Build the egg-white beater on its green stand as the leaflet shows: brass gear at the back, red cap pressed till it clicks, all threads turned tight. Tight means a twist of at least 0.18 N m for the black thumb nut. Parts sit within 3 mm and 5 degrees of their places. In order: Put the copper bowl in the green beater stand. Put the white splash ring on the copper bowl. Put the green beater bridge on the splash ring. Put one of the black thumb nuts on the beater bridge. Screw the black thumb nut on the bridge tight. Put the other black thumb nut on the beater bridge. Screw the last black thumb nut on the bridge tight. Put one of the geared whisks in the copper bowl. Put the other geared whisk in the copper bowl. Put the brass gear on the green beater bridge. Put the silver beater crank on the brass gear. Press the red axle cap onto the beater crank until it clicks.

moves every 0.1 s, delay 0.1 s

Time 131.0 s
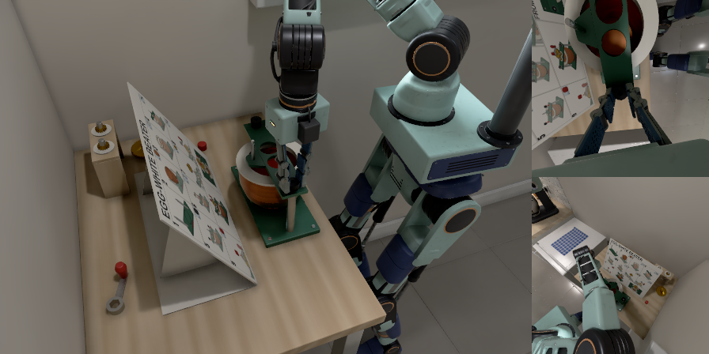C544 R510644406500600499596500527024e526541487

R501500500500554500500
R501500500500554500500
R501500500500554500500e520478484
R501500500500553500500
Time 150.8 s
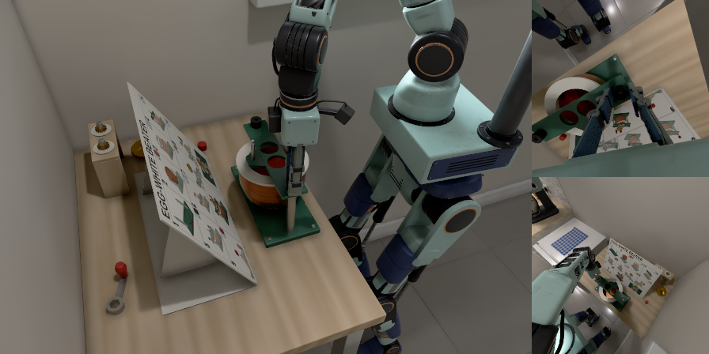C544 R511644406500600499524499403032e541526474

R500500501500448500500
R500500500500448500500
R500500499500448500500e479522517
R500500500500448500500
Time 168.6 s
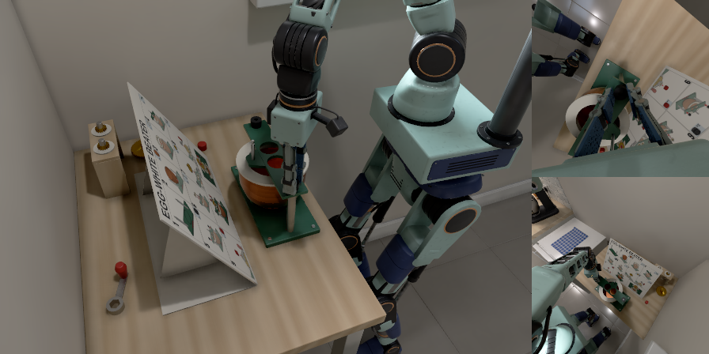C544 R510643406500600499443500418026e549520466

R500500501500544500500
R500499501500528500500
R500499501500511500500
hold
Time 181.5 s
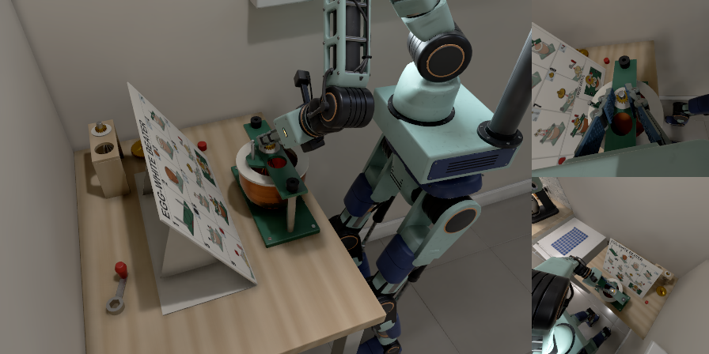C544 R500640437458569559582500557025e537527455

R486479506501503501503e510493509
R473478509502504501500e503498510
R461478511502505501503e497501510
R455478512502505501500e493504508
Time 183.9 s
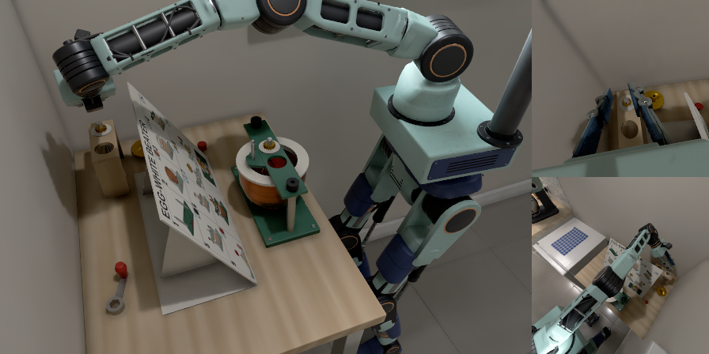C544 R399633458465564568589500545034e501577449

R499520507
R500508503
hold
hold
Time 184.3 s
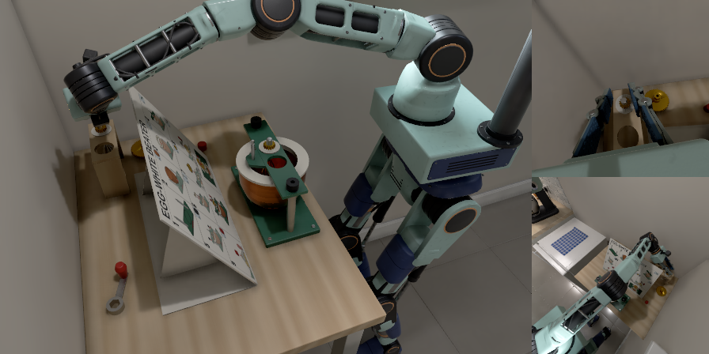C544 R398641461465564568589500546034e500578451

hold
R500508500
R500516500
R500519499
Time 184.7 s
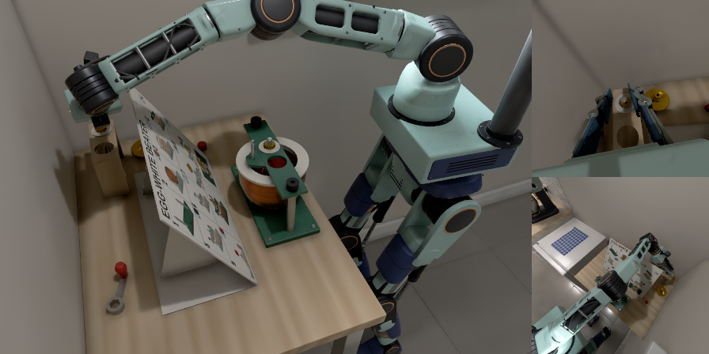C544 R398644461465564568589500546034e500580451

R500515499
R500507500
R500502500500501500500
R500500500
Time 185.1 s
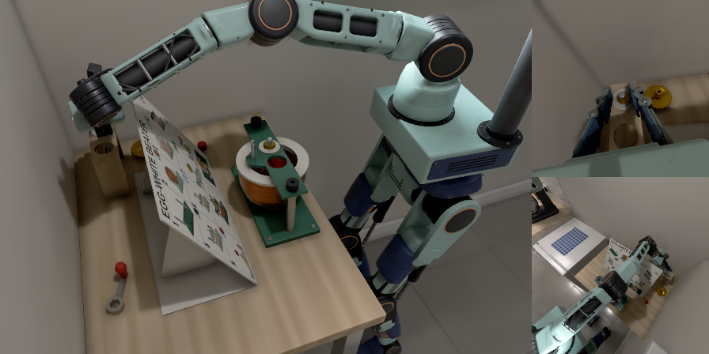C544 R398648461465564568589500545034e500582451

R500500500500500500466
hold
hold
hold
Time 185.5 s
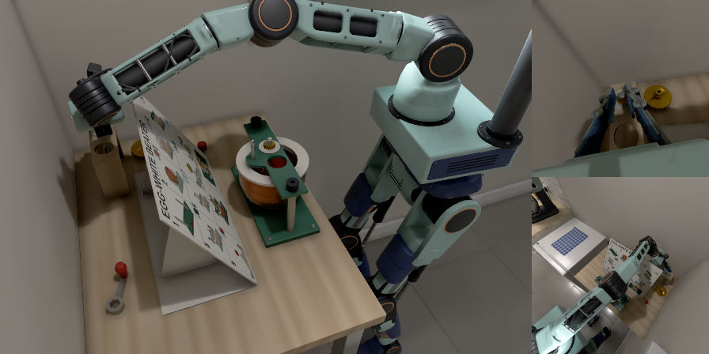C544 R398648461465564568589500545013e500582451

hold
hold
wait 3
R500501500e501496491
Re503493486
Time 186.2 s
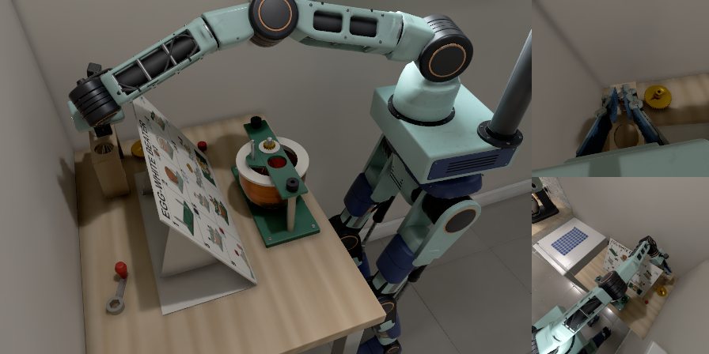C544 R398648461465564568589501545013e500581449

Re504492483
Re504493484
Re504495485
Re504497485
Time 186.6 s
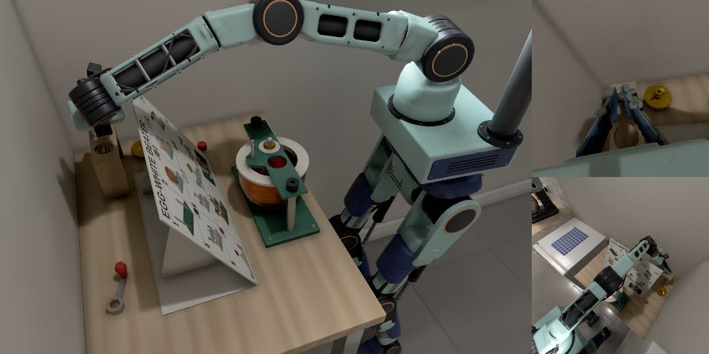C544 R398648461465564568589501545013e502578443

R501501500e503498484
R501501501e503499484
Re504500482
Re504501482
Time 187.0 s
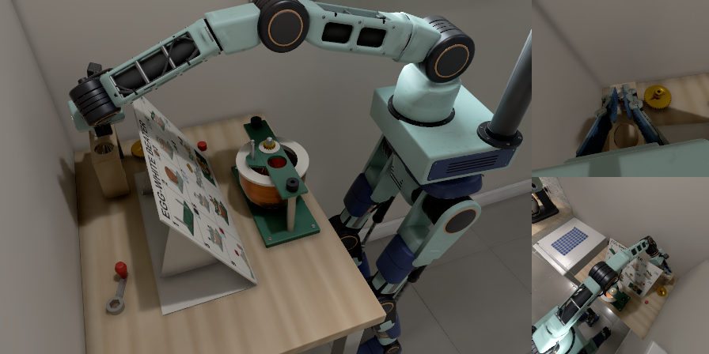C544 R398648461465564568589501546013e504577436

Re503503485
Re503505485
Re504505481
R500501501e505508476
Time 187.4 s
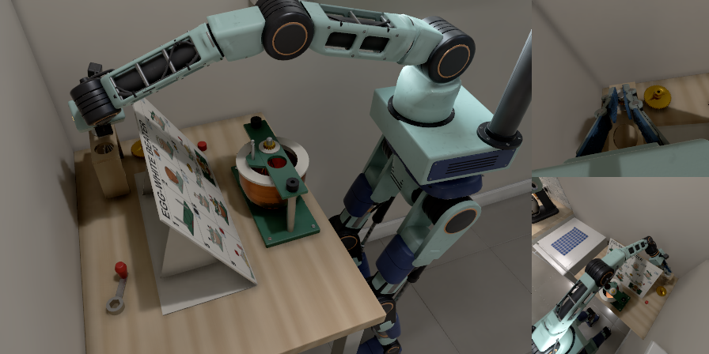C544 R398648461465564568589500546013e506578431

R500501500501501500500e504510481
R500499500e503508487
R499492500e503501494
R500480500
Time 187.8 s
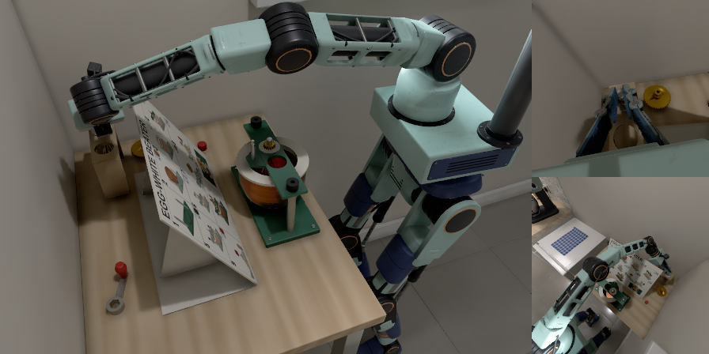C544 R398647461465564569589500545013e507580425

R500466500
R500456500
R500451501
R500451501500500500500
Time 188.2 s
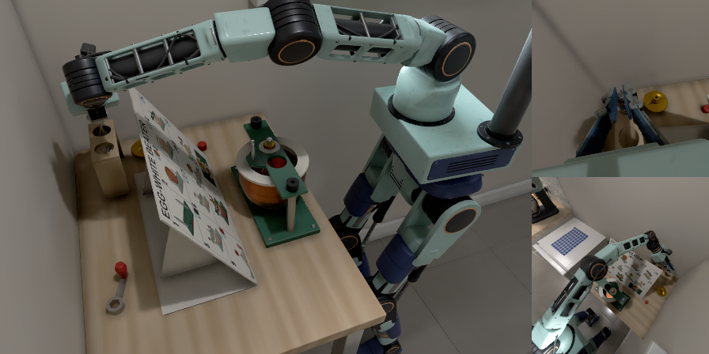C544 R398632461465564569589500545013e509573427

R501455500
R504458497500498500500
R511460491500494500500
R518460486500490500500
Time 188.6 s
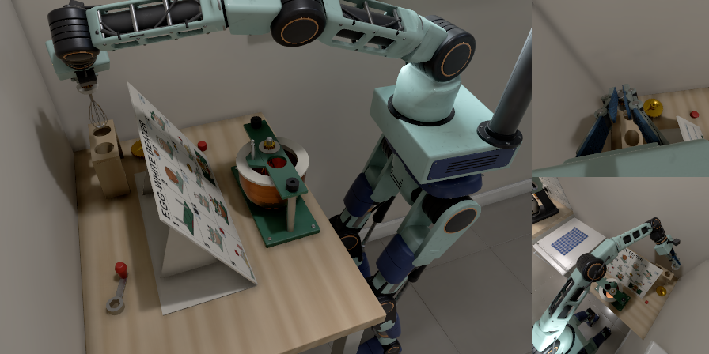C544 R399613460464564568588500547013e513562428

R521456483500490500500
R522454483500491500500
R523455484500492499500
R527457484500493500500
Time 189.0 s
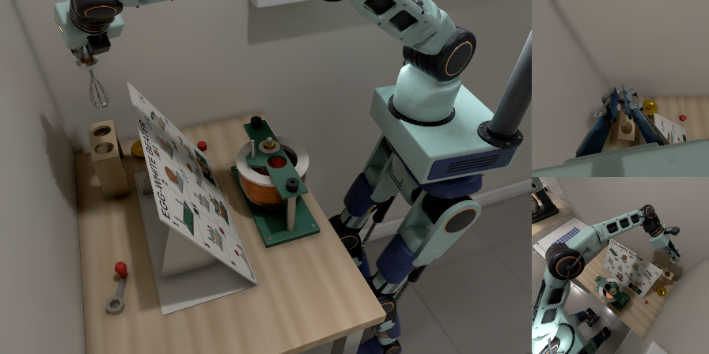C544 R408594453454564561580501560013e529542426

R534463485500493500500
R540470486500493499500
R547480488500494499500e549467509
R551491491500495499500
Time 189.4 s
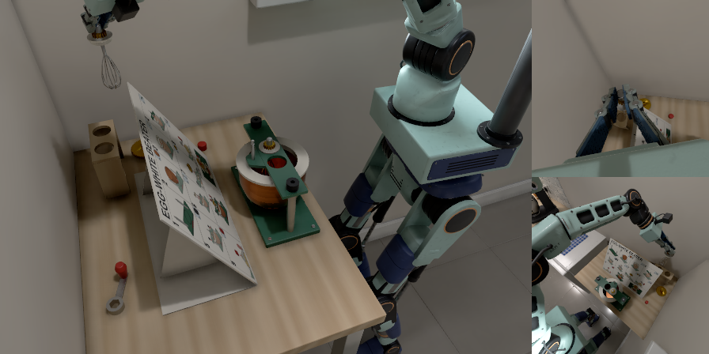C544 R424578446447564556572501569013e549526430

R552500492500495499500
R553506493500495499500
R552510493500495499500
R551512493499496499500
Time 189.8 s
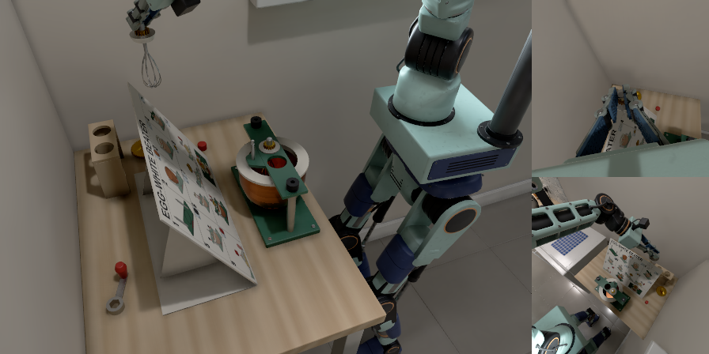C544 R446579443442563551566501575013e569516441

R552514493499496499500
R551516493500496499500
R550518492501496499500
R548519490500497499500
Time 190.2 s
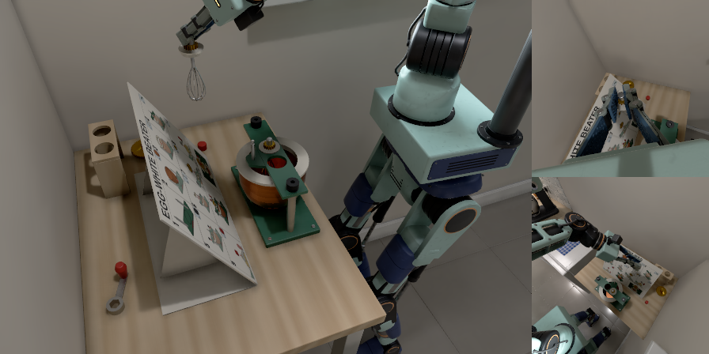C544 R469585439438564545560501580013e581512458

R548521488500497499500
R547524487500498499500
R545528486500498499500
R539529484
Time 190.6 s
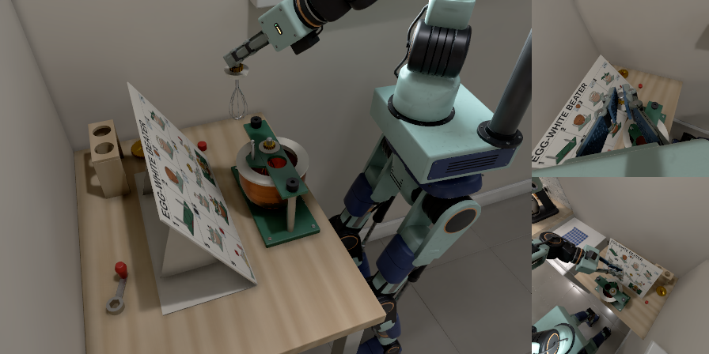C544 R490595434435564542555501583013e586512466

R533531483500500499500
R527530483500500499500
R517522488
R509513493
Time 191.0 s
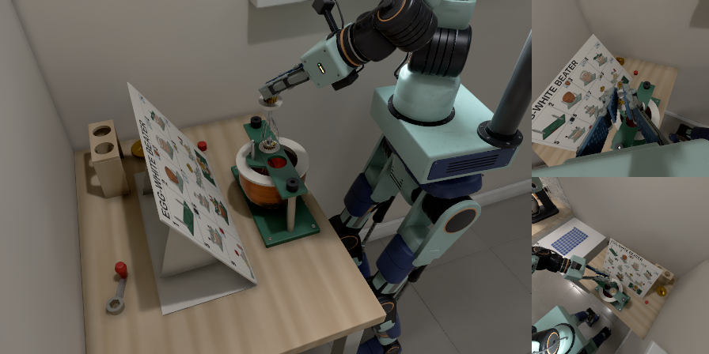C544 R503608427435564541554501584013e584512460

R503506497
hold
hold
hold
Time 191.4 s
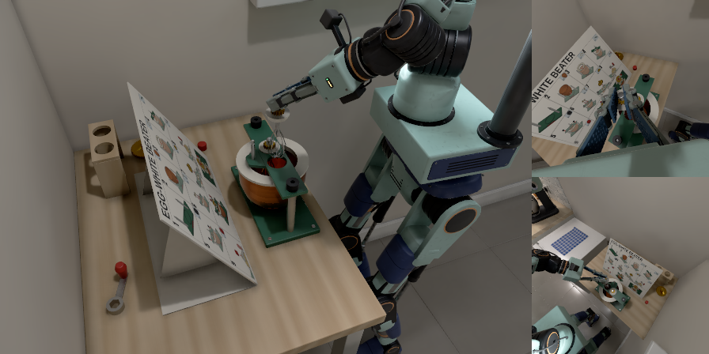C544 R504610426436564541554501584013e584512458

hold
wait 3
R501502500
R500500500
hold
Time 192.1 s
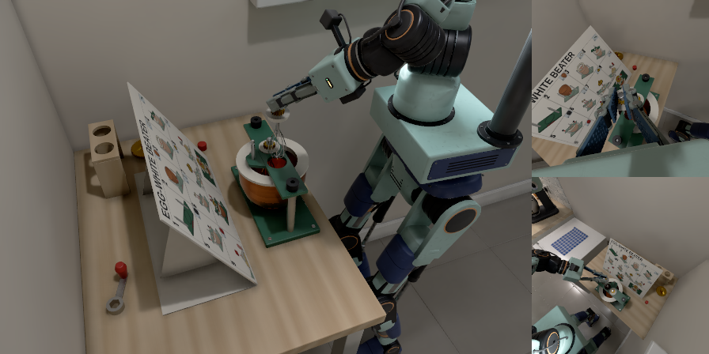C544 R504610426435564541554501584013e584512458

hold
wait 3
R500499500
hold
hold
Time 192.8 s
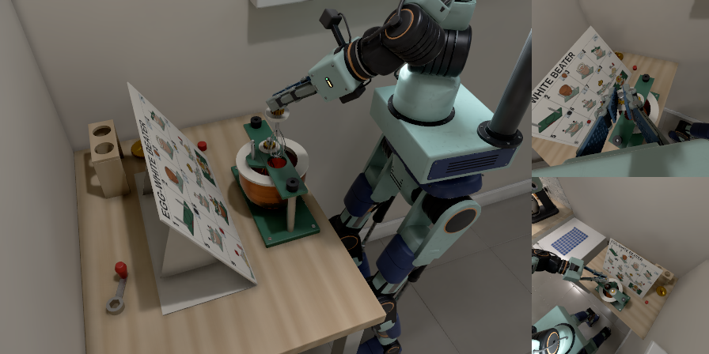C544 R504610426436564541554501584013e584512458

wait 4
R500502500
R500500500
hold
hold
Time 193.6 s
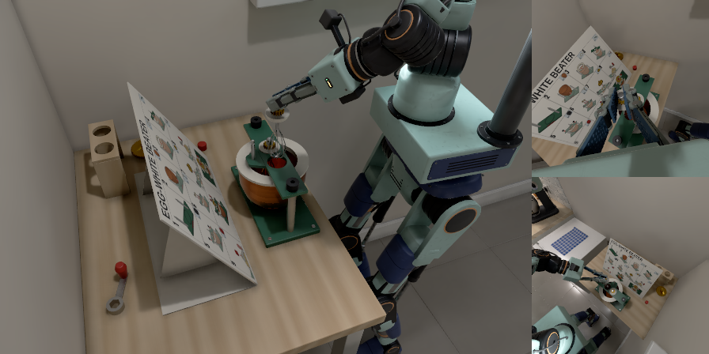C544 R504610426435564541554501584013e584512458

hold
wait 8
R500502500
R500500500
hold
